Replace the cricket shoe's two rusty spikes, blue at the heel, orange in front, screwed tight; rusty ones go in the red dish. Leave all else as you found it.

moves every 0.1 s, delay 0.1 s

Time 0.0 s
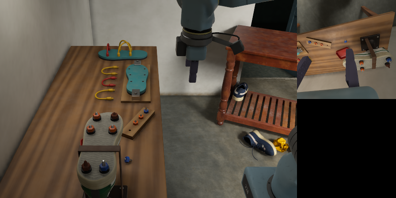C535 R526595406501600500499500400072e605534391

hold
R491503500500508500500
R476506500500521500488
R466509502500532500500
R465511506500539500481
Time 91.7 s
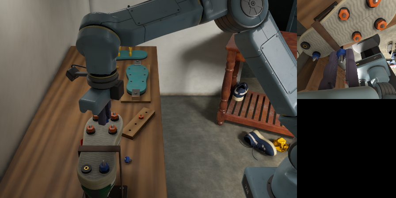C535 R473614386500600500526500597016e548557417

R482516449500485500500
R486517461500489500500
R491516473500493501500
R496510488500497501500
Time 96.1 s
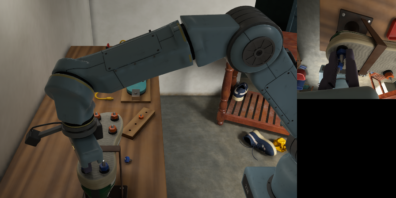C535 R465626368500600500473500596016e544557376

R503501500500542500500
R502501500500529500500
R501501500500515501500
hold
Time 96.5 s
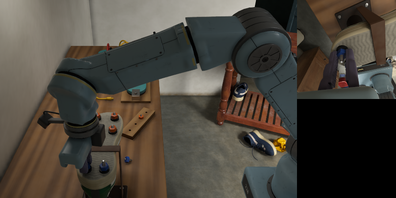C535 R466626368500600500519500598016e545556372

hold
R500501500500500500510
hold
hold
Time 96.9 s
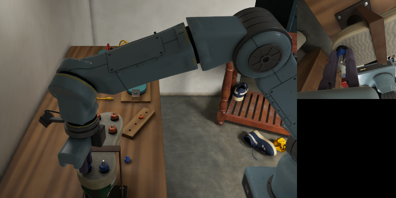C535 R466627368500600500520500598024e545556372

hold
R500499500500497500500
R499499502500489500500
R498499504500478500500
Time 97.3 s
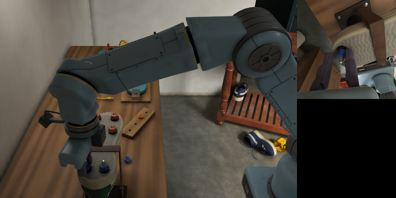C535 R466627368500600500513500599026e545556373

R497499503501464500500
R495499500501453500500
R494500498500448500500
R495501497500445499500
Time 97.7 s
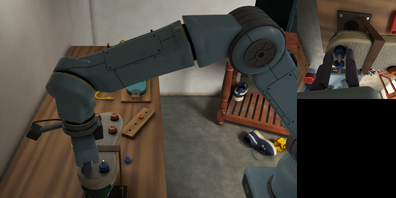C535 R464626368500600500450500586026e543557377

R496500496501444499500
R496500495500444500500
R498500495500445500500
R499500494500445500500
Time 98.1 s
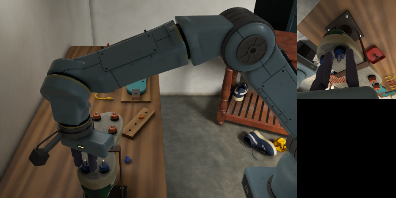C535 R463626367500600500402500520026e541558381

R500500493501444500500
R501501495501445500500
R503500495500445500500
R504500496500445500500e499500513
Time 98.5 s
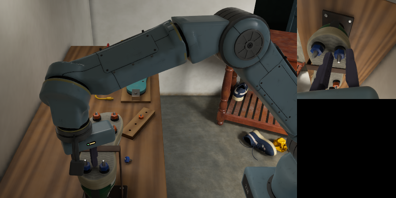C535 R463626364500600500420500440026e541559385

R505500497501445500500e499500513
R505500497501445500500
R506500498500446500500
R506500500500446500500
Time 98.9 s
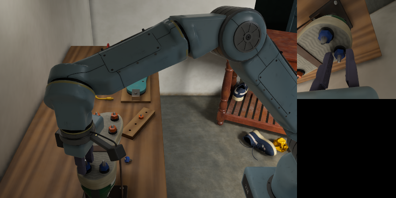C535 R466626363500600500491500400026e541558390

R506500501501447500500
R505500501501447500500
R504500503500448500500
R504500504500448500500
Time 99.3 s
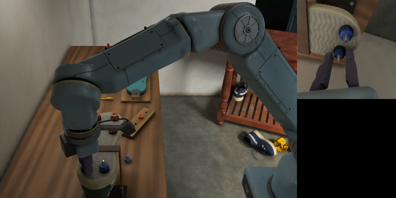C535 R468626363500600500566500425026e541558395

R504500504500449500500e499503515
R502500505500450500500e498504515
R501500506500450500500e497504514
R501500505501450500500
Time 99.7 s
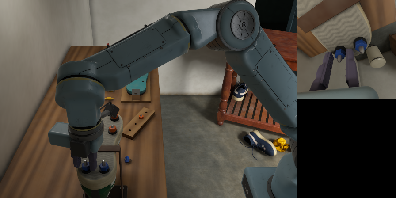C535 R469626365500600500600500493026e541559401

R499501505501450500500
R498500505500451500500
R497500505500449500500
R497500504500450500500
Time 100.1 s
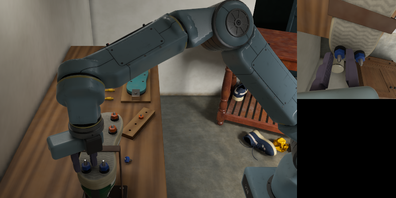C535 R468626368500600500577500564026e539561406

R496500503500452500500
R496499502500460500500e493508509
R497500501500469499500
R498500501500481500500
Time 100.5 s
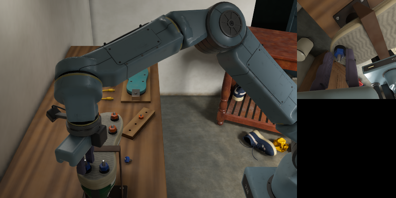C535 R467626369500600500525500597026e537564409

hold
hold
hold
R499501498500500499492
R499501496500500499474
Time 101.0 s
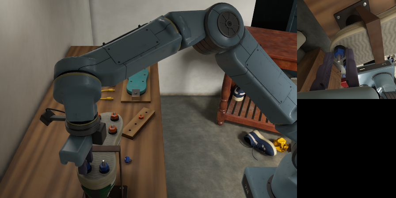C535 R467626369500600500519500598026e536565409

R499501497
hold
hold
R500500500500503500500
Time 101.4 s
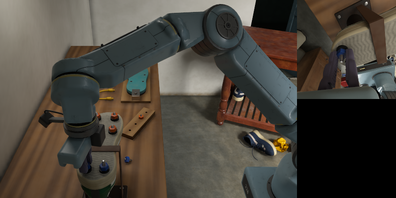C535 R466626368500600500519500598016e536565409

R501500500500514500500
R501500500500526500500
R502501499500538500500e507490487
R503500498501546501500
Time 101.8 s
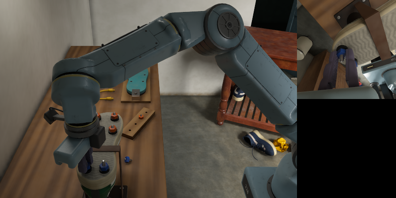C535 R467626367501600499546500589016e537563406

R502500498501549500500
R502501497500550500500
R501501497500551500500
R501500497500551500500
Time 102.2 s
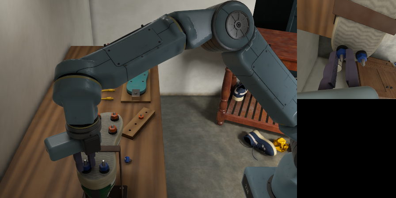C535 R468626366500600500594500534016e540560400

R500500497500551500500
R499500497500552500500
R499500497500553500500
R498500497500553500500e501499490
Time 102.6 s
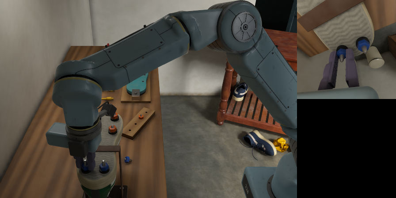C535 R468626365500600500590500457016e541558395

R498500498500552500500
R497500498500553500500
R497500499500553500500
R496500500500553500500
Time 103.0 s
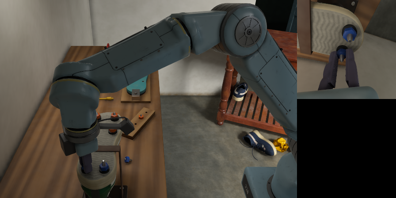C535 R467626364500600500532500405016e542558390

R496500500500554500500
R496500501500555500500
R497500502500554500500
R497500502500555500500
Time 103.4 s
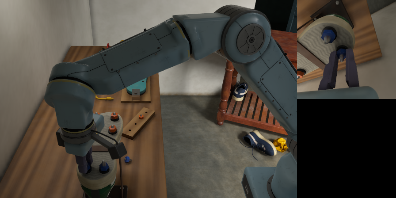C535 R465626364500600500453500412016e542558384

R497500503500555500500e500500493
R498500503500554501500
R499500504500554501500
R499500504500555500500
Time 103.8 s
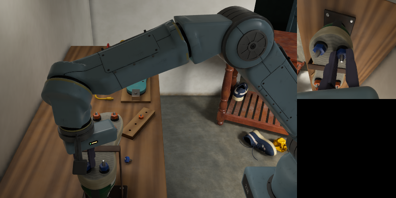C535 R464626365500600500403500476016e542558380

R500500504499554500500
R501500504500556501500
R502500503500555501500
R502500503500554501500
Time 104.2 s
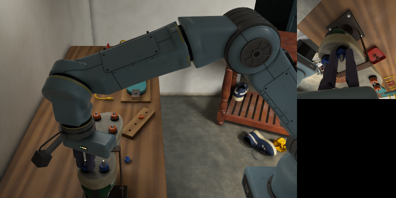C535 R464626367500600500417500556016e543557375

R503501502500554500500
R503501502500555501500
R503500501500550501500e505499491
R503500500500541500500
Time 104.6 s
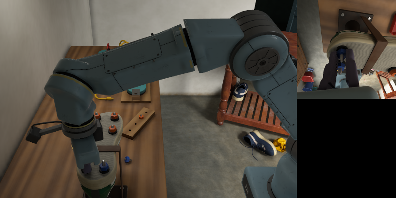C535 R466627368500600500485500599016e545557370

R502500500500527500500
R501500500500513501500e502501492
R500500500500504501510
hold
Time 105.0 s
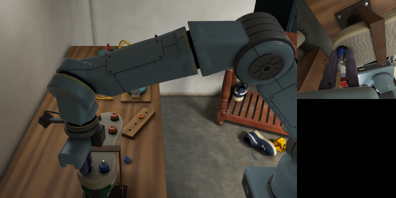C535 R466627368500600500520500598016e546558367

hold
hold
R500500500500497500500
R499500502500488500500
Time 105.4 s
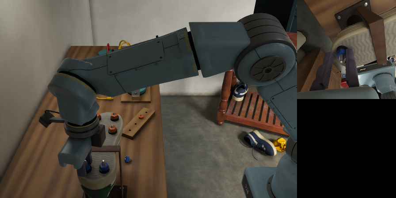C535 R466627368500600500519500598026e546558367

R498500504500476500500
R496500503501461500500
R495500500501450500500
R495500498500446499500
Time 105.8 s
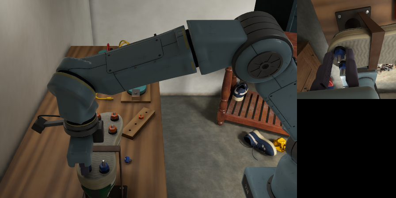C535 R465627369500600500474500597026e544558371

R495500497500444499500
R496501496500444500500
R497500495500446500500
R498500495501445500500
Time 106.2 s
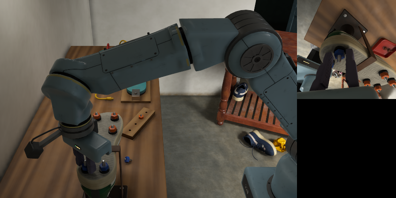C535 R463627367500600500410500545026e542558377

R499501494501445500500
R501500494500445499500
R502500495500446499500e497500513
R503500495500445500500e498499513
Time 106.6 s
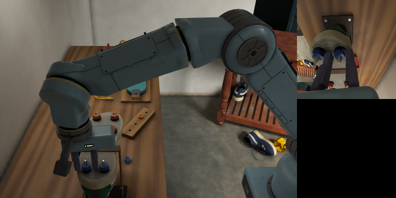C535 R463627365500600500407500463026e541559381

R504500495500445500500e500499511
R505500496501444500500e501499510
R505500498501446500500
R506500499500445500500
